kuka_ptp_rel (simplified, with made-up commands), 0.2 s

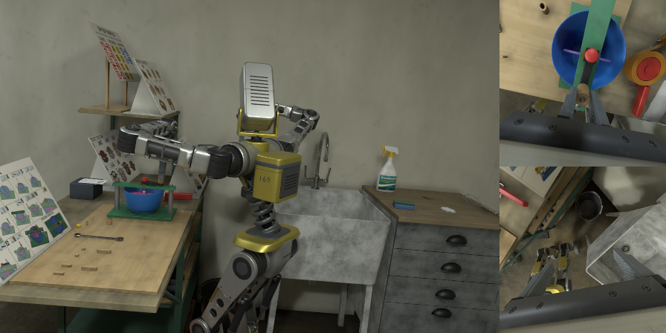R joints 3 115 22 116 -57 99 -147, 308 -349 298, 0 0 -100, 0 -100 0, 110. L joints 101 36 -89 108 -83 96 109, 413 122 187, 6 5 -100, 60 -80 0, 23. Torso joints 414. Base. Camera -757 1244 580, 54 -82 -20, -82 -56 9

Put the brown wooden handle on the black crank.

R: PTP_REL {A1 -0.14, A2 0.10, A3 0.05, A4 -0.08, A5 0.03, A6 -0.07, A7 -0.04}
L: PTP_REL {A1 -0.38, A2 0.08, A3 -0.27, A4 0.05, A5 -0.42, A6 -0.36, A7 -0.07}
L: GRIP(0.0)
